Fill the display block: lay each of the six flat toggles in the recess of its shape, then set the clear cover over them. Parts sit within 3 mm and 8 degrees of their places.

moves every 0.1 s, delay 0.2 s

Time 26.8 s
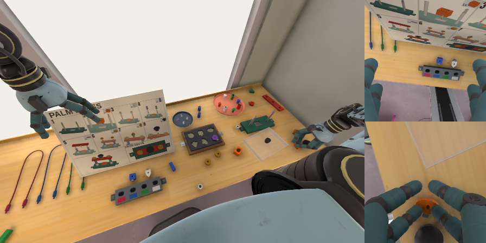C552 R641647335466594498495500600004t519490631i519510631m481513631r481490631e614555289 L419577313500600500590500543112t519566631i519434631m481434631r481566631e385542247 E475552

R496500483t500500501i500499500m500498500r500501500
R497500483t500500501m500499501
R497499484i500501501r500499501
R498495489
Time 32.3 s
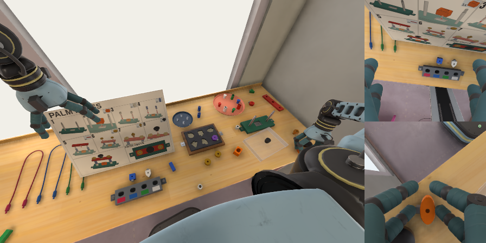C552 R642646326489594468406500533018t519482631i519517630m481521632r481479632e614552289 L419577313500600500590500543112t519566631i519434631m481434631r481566631e385542247 E475552

R490436507500461500500m500497499r500503499
R483433511500452500500
R473440515500448500500m500496499
R463450518500446500500
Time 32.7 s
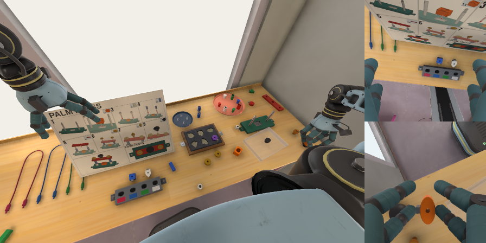C552 R639625328502594466400500494021t519481631i519518631m481520632r481480632e617547278 L419577313500600500590500543112t519566631i519434631m481434631r481566631e385542247 E475552

R455462519499445500500r500504499e501496493
R450471518499445500500m500496499e500498499
R446479517499445500500e500501501
R445485516500446501500r500505499
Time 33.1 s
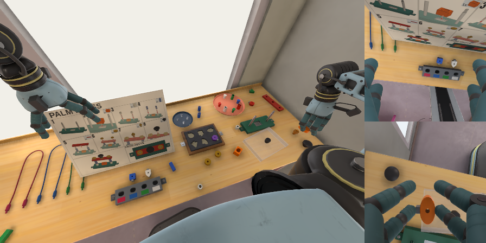C552 R625610335523594475425501434021t519481631i519519631m481520632r481480632e618544274 L419577313500600500590500543112t519566631i519434631m481434631r481566631e385542247 E475552

R444489514500446501500m500495499
R443492513499446501500r500505498
R442495512499445501500r500505498
R441497511500445501500
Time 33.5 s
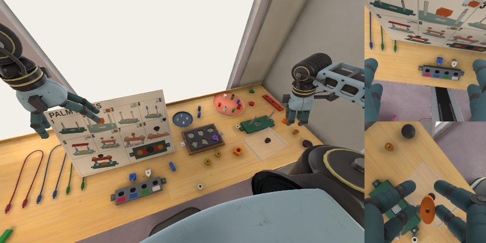C552 R606606341534594494481500402021t519481631i519519631m481520632r481480632e618544275 L419577313500600500590500543112t519566631i519434631m481434631r481566631e385541247 E475552

R440499509500446501500m500494498e498505511
R439501507500446501500r500506498
R438503506500446501500
R437505504500445501500
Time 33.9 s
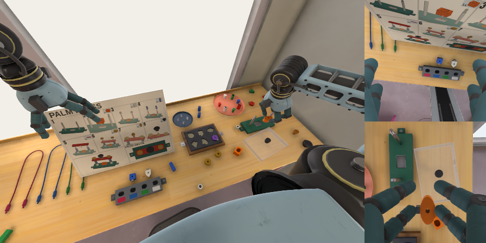C552 R583605346529594518553500415021t519481631i519519631m481520631r481480631e617545278 L419577313500600500591500543112t519566631i519434631m481434631r481566631e385542247 E475552

R436507502500445501500m500494498
R435510499500445501500
R434514497499446501500
R433519494499446501500r500507498
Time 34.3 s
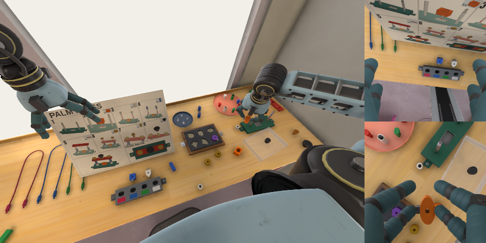C552 R560608347512594532594499466021t519481631i519519631m481520631r481480631e616546285 L419577313500600500591500543112t519566631i519434631m481434631r481566631e385542247 E475552

R434527492499446501500
R437536489500446501500
R444546488500448502500m500493498
R453554488500451502500r500508498
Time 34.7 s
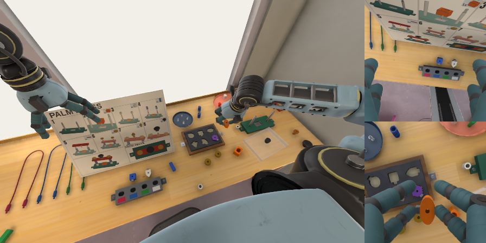C552 R537618345491594532595499530021t519481631i519519631m481520631r481480631e611550295 L419577313500600500591500543112t519566631i519434631m481434631r481566631e385542247 E475552

R465555490500462501500
R476549493500477501500
R486536495500489501500
R494520497r500508498
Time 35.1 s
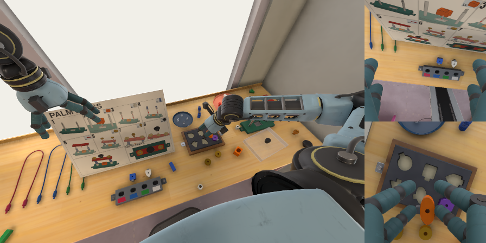C552 R525636342478594525575499566021t519481631i519519631m481520631r481480631e605557303 L419577313500600500591500543112t519566631i519434631m481434631r481566631e385542247 E475552

R499508498
Rr500509498
Rm500492498
R500500499
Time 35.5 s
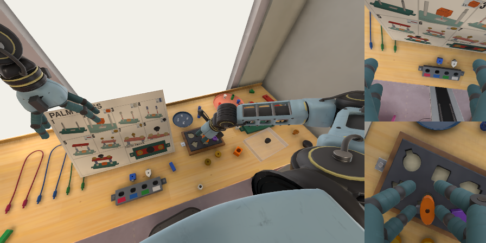C552 R524640342477594525573500568021t519481631i519519631m481520631r481480631e604559305 L419577313500600500591500543112t519566631i519434631m481434631r481566631e385542247 E475552

hold
hold
R500500499
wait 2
R501504499500499500500m500491497r500509497
R501508498500498500500
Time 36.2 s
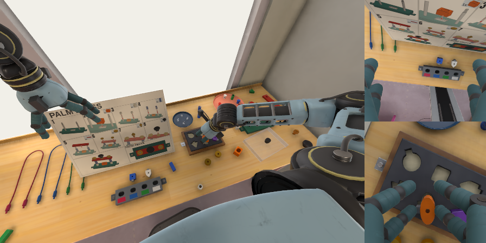C552 R524640342477594525573500568021t519481631i519519631m481520631r481481632e604559305 L419577313500600500591500543112t519566631i519434631m481434631r481566631e385542247 E475552

R501509498500498500500
R500508498
R499505499
R499504499
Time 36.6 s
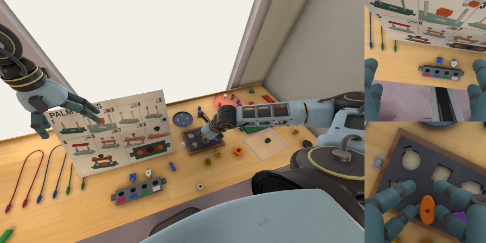C552 R524643342476594524572500569021t519481631i519519631m481519631r481481631e603560305 L419577313500600500590500543112t519566631i519434631m481434631r481566631e385542247 E475552

R500503499r500510497
R500503499m500491497
R500503499
R500503499
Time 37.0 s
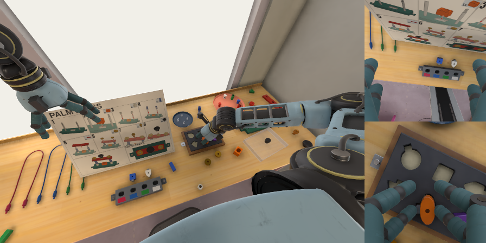C552 R524644342476594524572500569021t519481631i519519631m481519631r481481631e603561305 L419577313500600500590500543112t519566631i519434631m481434631r481566631e385542247 E475552

Rr500510496
hold
Rm500490497
hold
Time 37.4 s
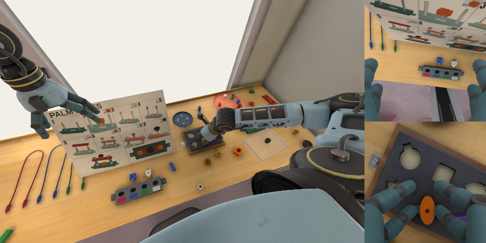C552 R524645342476594524572500569021t519481631i519519631m481519631r481481631e603561306 L419577313500600500590500543112t519566631i519434631m481434631r481566631e385542247 E475552

hold
Rt500492500i500509500m500500498r500501497
Rm500501499r500500498
Rm500502499r500499498
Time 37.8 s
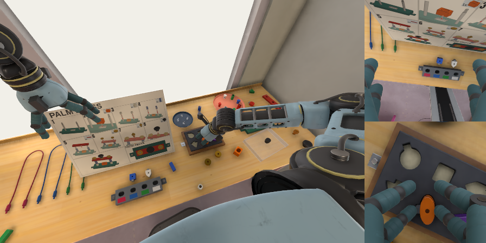C552 R524645342476594524572500569024t519480631i519520631m481519631r481480631e603561306 L419577313500600500590500543112t519566631i519434631m481434631r481566631e385542247 E475552

Ri500503500m500503500r500498499
Rm500503500r500497500
Rm500504500r500495501
Rm500504501r500495502
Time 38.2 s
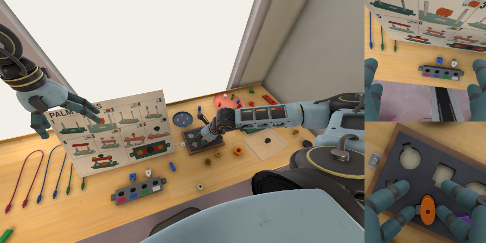C552 R524645342476594524572500569038t519473631i519527631m481523630r481478629e603561306 L419577313500600500590500543112t519566631i519434631m481434631r481566631e385542247 E475552

hold
R500497499
R500494499
R497486497m500501500
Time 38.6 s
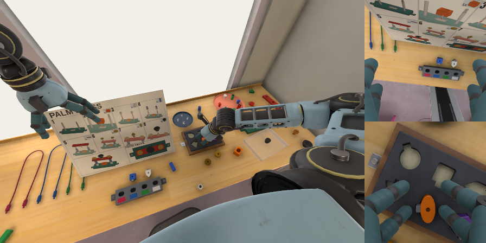C552 R524645342476594524572500569038t519473631i519527631m481526631r481473631e603561306 L419577313500600500590500543112t519566631i519434631m481434631r481566631e385542247 E475552

R491477494500501500500
R477473488500503500500e491498511
R458475479500507500500
R441481470500510500500
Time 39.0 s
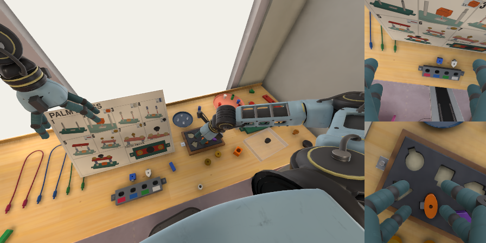C552 R521639340476594525573500568038t519473631i519527631m481527631r481473631e602560306 L419577313500600500590500543112t519566631i519434631m481434631r481566631e385542247 E475552

R431487465500513500500
R427492462500514500500
R426495461500515500500
R426497460500516500500e409530524
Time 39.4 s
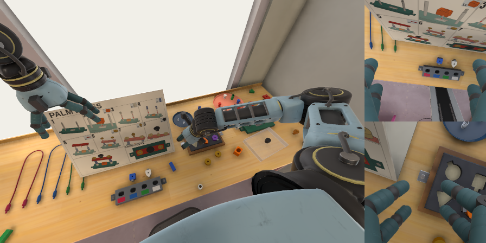C552 R499633329481594527582500557038t519473631i519527631m481527631r481473631e585568319 L419577313500600500590500543112t519566631i519434631m481434631r481566631e385541247 E475552

R425499460501516500500
R425501460501516501500
R425503460500515501500
R428508460500514501500
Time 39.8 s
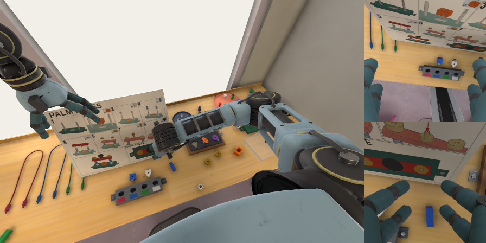C552 R470633314488594532593499538038t519473631i519527631m481527631r481473631e552578325 L419577313500600500591500543112t519566631i519434631m481434631r481566631e386541247 E475552

R432515462500512501500
R444523469500510501500
R463530479
R481527488500503502500
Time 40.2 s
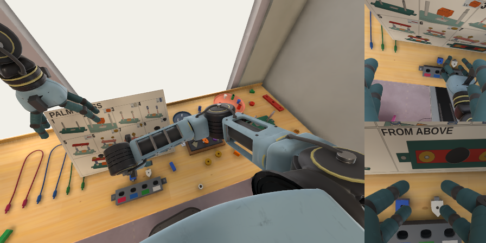C552 R449638303493594533597499524038t519473631i519527631m481527631r481473631e524584315 L419577313500600500591500543112t519566631i519434631m481434631r481566631e386541247 E475552

R494518495
hold
hold
R501500500
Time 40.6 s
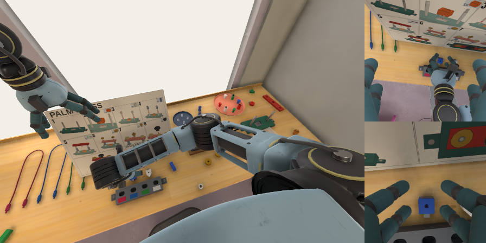C552 R444645300493594533598500522038t519473631i519527631m481527631r481473631e519586311 L419577313500600500591500543112t519566631i519434631m481434631r481566631e386541247 E475552

hold
hold
hold
R502499501
hold
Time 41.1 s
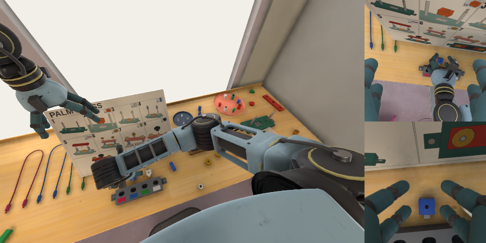C552 R444645301492594533598500522038t519473631i519527631m481527631r481473631e519586311 L419577313500600500590500543112t519566631i519434631m481434631r481566631e386541247 E475552

R502499500
hold
hold
R502505499500499500500t500503499i500496499m500496499r500504499
R502510499500498500500t500507498i500490498m500490498r500510498
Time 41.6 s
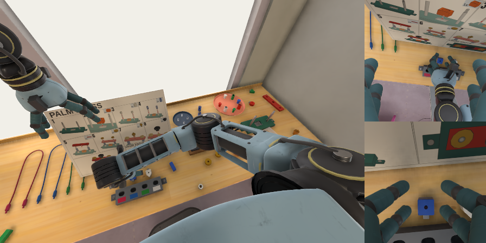C552 R444645301492594533598500522038t519473631i519527631m481527631r481473631e519586311 L419577313500600500591500543112t519566631i519434631m481434631r481566631e386541247 E475552

R502512500t500503499i500496499m500496499r500504499
R502510500t500499501i500501501m500501501r500499501
Rm500504501
R501502499
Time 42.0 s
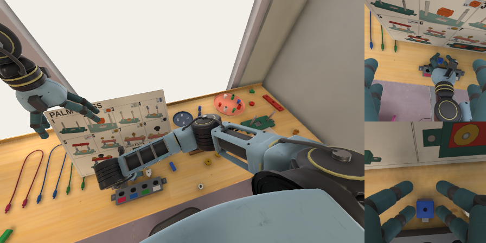C552 R445649301492594533597500524029t519477630i519522630m481522630r481478630e520587311 L419577313500600500590500543112t519566631i519434631m481434631r481566631e386541247 E475552

hold
Ri500501500r500499500
hold
Rt500506500i500495500m500496500r500505500
hold
Rt500506500i500495500m500495500r500505500
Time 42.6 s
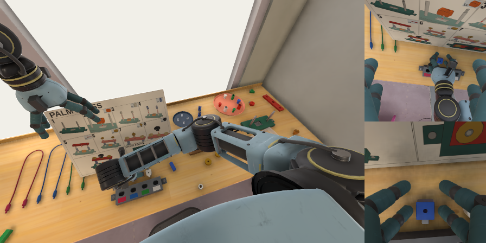C552 R445649301492594533597500524032t519476631i519524631m481524631r481476631e520587310 L419577313500600500590500543112t519566631i519434631m481434631r481566631e386541247 E475552

Ri500496500m500496500r500504500
Rt500503499i500495499m500496499r500505499
Rt500507497i500490496m500490497r500511496
R501499500t500501500i500499500m500497500r500501500
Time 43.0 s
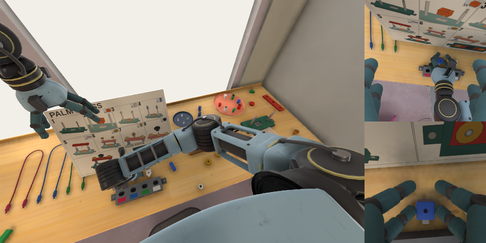C552 R445649301492594533597500524020t519482631i519518631m481520631r481481631e520587310 L419577313500600500591500543112t519566631i519434631m481434631r481566631e386541247 E475552

R501496500t500498501i500502501r500501500
R502490500
R504480499m500496500
R508470499501499500500
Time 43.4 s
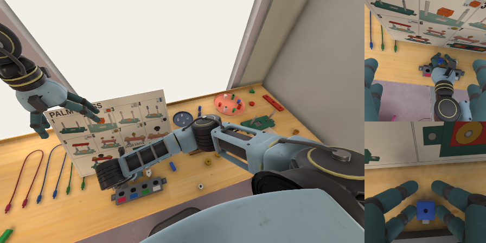C552 R445647301492594533597500524019t519482631i519517631m481520631r481481631e520587311 L419577313500600500591500543112t519566631i519434631m481434631r481566631e386541247 E475552

R523462503501498500500
R541460508500498500500m500496499r500503499e532479529
R558466516500497499500
R568476524500497499500m500496499r500504499
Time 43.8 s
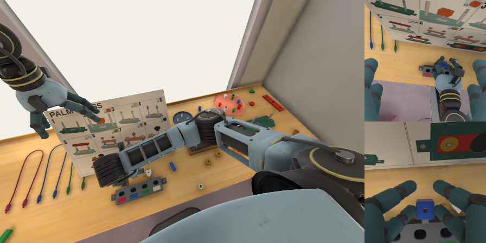C552 R454635303490594533597501526019t519482631i519517631m481519632r481480632e526583317 L419577313500600500591500543112t519566631i519434631m481434631r481566631e386541247 E475552

R572485531500497499500
R571490536500497499500
R570494540500497499500m500495498r500505499
R568497544
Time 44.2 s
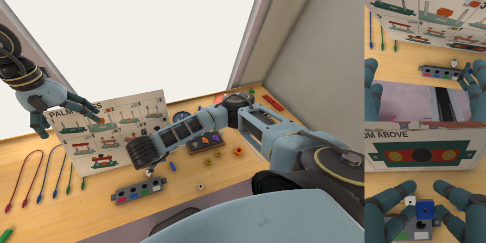C552 R475629312489594533596501529019t519482631i519517631m481519632r481480631e550576326 L419577313500600500590500543112t519566631i519434631m481434631r481566631e385541247 E475552

R566500547500499499500
R563502550
R560504553r500506498
R557506554500500499500
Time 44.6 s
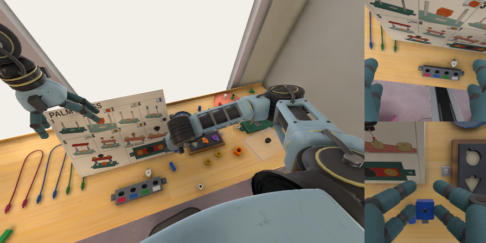C552 R497629328489594532595501531019t519482631i519518631m481518631r481480632e578568322 L419577313500600500590500543112t519566631i519434631m481434631r481566631e385541247 E475552

R551511555
R545516553m500495498r500506498
R535521543r500506498
R526522531m500494498r500507498
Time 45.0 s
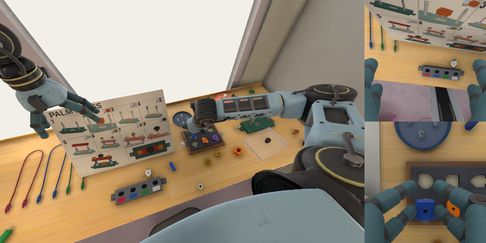C552 R517634350489594532595500532019t519482631i519518631m481519631r481481631e594562314 L419577313500600500590500543112t519566631i519434631m481434631r481566631e385541247 E475552

R514516516
hold
hold
Rm500493498
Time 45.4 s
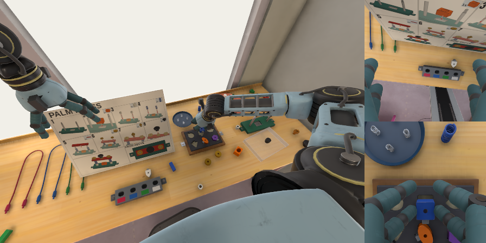C552 R522639356489594532595500532019t519482631i519518631m481519631r481481631e596562312 L419577313500600500590500543112t519566631i519434631m481434631r481566631e385541247 E475552

Rr500507498
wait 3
R499499498m500492498r500508498
hold
hold
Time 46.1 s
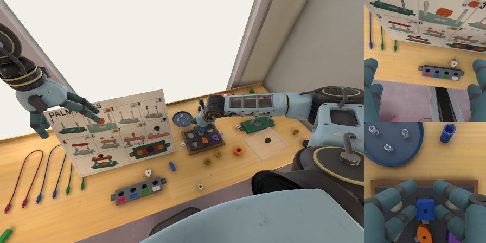C552 R522639356489594532595500531019t519482631i519518631m481519631r481481631e596562313 L419577313500600500590500543112t519566631i519434631m481434631r481566631e385541247 E475552

hold
R499505499
R499509499m500491498
R500510499
R500508499
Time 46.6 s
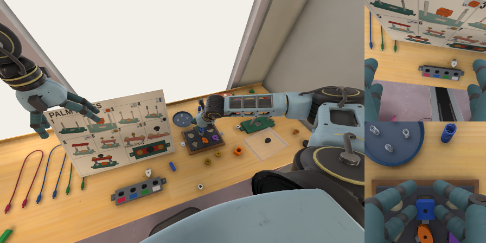C552 R522641356489594532595500531019t519482631i519518631m481519631r481481631e595563313 L419577313500600500591500543112t519566631i519434631m481434631r481566631e385541247 E475552

R500506498
R500504498
R500503499r500509497
R500503499
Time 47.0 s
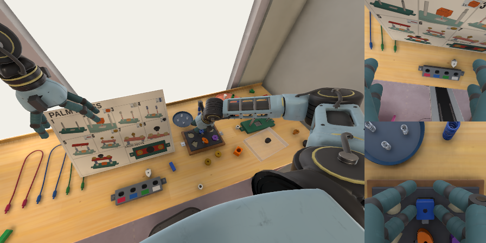C552 R522643356489594532595500531019t519482631i519518631m481518632r481481631e595564313 L419577313500600500591500543112t519566631i519434631m481434631r481566631e385541247 E475552

R500503499m500491497
R500503499
Rr500509497
hold
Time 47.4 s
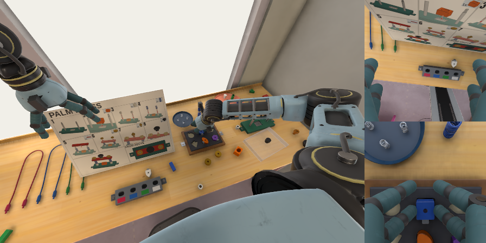C552 R522644356489594532595500531019t519482631i519518631m481518632r481481631e594564313 L419577313500600500590500543112t519566631i519434631m481434631r481566631e385541247 E475552

Rr500510497
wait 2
Rt500492500i500509500m500500498r500501498
Rm500501497r500499498
Rm500502498r500498498
Rm500502499r500497499
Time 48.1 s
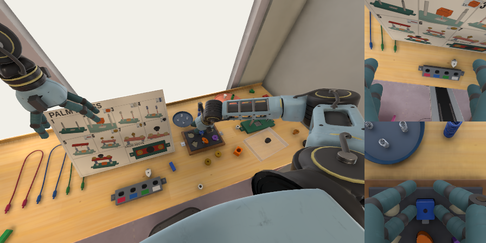C552 R522645356489594532595500531027t519478631i519521631m481520631r481481631e594564313 L419577313500600500590500543112t519566631i519434631m481434631r481566631e385541247 E475552

Rm500503500r500496500
Rm500505501r500495501
hold
Rr500497501
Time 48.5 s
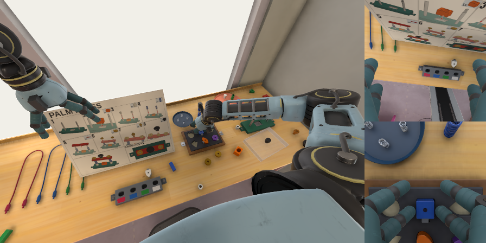C552 R522645356489594532595500531036t519474631i519526631m481523630r481477630e594564313 L419577313500600500591500543112t519566631i519434631m481434631r481566631e385541247 E475552

R500497499m500502501
R500493499
R499486496
R498478491
